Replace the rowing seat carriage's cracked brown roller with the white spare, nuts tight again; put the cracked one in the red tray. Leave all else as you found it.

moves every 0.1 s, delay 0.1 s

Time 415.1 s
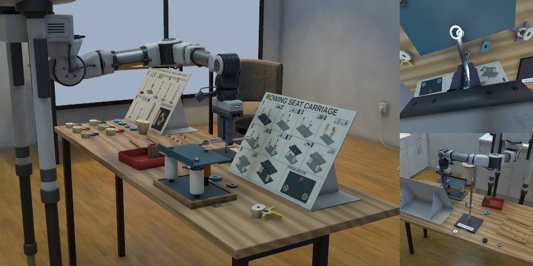C513 R524598649501600501454500589013e476536725

hold
R500500500
hold
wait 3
R501503499500501500500
R501506498500503499500
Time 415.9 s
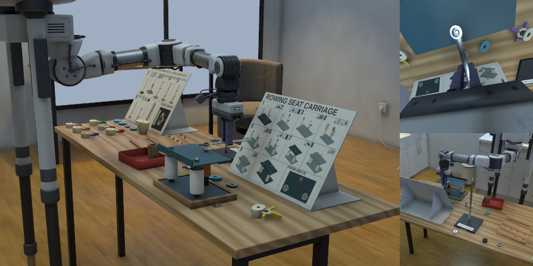C513 R524599650502600501454500589013e476537726

R501506499
R500504500
R501502500500501500500
R501502499
R500501501501499500500
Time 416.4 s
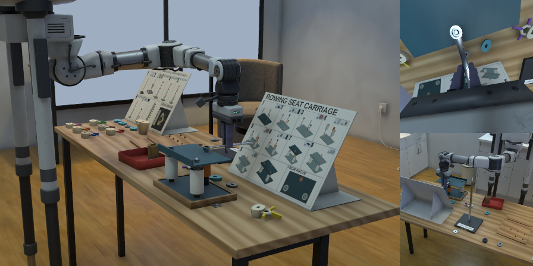C513 R525602650502600501457500590013e476538726

R499501502501497500500
R499500501500500500500
R500500499500503500500
R500500499500501500500
R499500501500498500500
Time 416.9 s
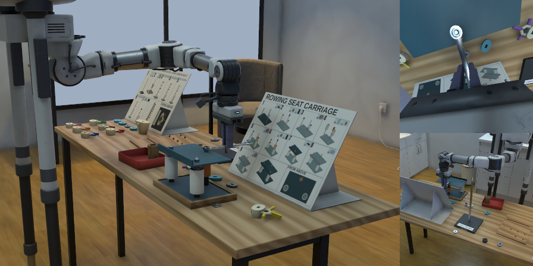C513 R524602650502600501456500590013e476539725

R500500500500499500500
R501500499500503500500
R501501499500502500500
R500501501500499500500
hold
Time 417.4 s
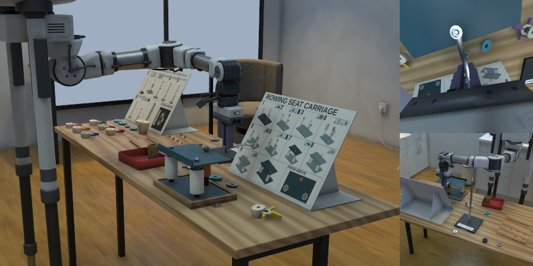C513 R525602650502600501457500590013e476539725

hold
hold
R500501500500501500500
R501502499500503499500
R502502496500507499500
R503501494501511500500
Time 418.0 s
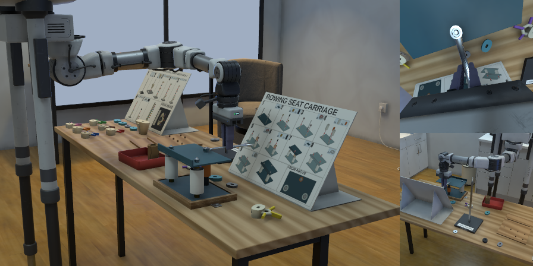C513 R525603649503600501458500591013e476539725

R503500492501513500500
R503500491500515500500
R503500491499516500500
R502500490499516500500
R502500490500516500500
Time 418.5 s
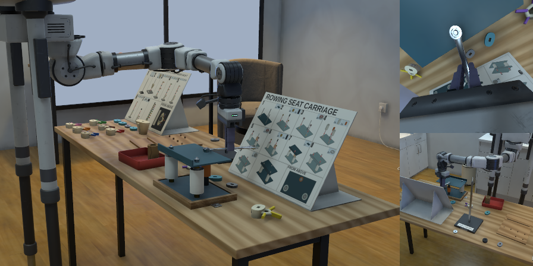C513 R526603645503600501481500598013e478540722

R501500489500516500500
R500500490499514500500
R500500491499512500500
R500500494499508500500
hold
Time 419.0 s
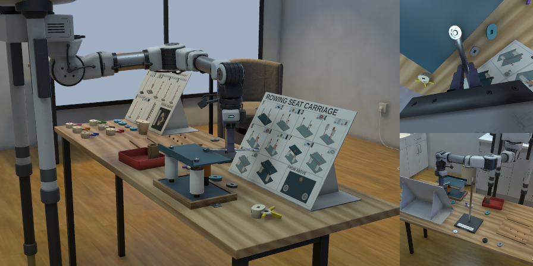C513 R526603642503600501503499600013e479540718

hold
R500500497499503500500
R500500496499505500500
R500500496
hold
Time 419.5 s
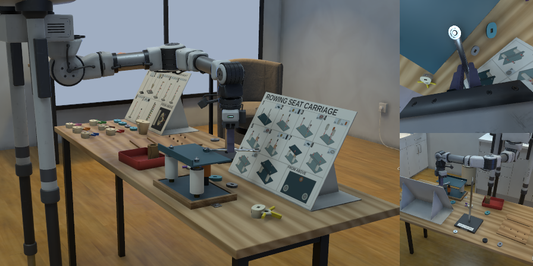C513 R526603641503600501507499600013e479540718

hold
R500500501499495500500
R500500505499489499500
R500500505499491500500
R500500502500496500500
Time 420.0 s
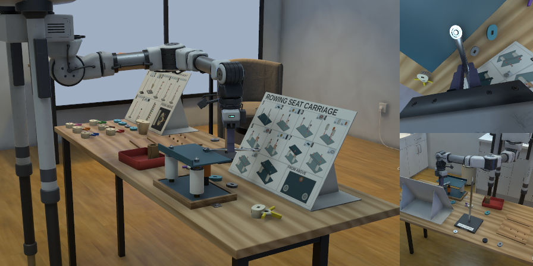C513 R526603642503600500498500600013e479540719

hold
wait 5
R500499500
R500497500
R500496500
R500495500
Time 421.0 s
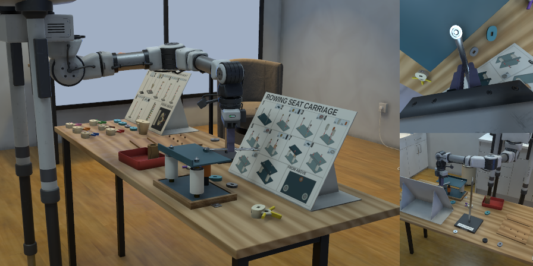C513 R526603643503600500496500600013e478540719

R500494500
hold
hold
hold
R494492504500496501500
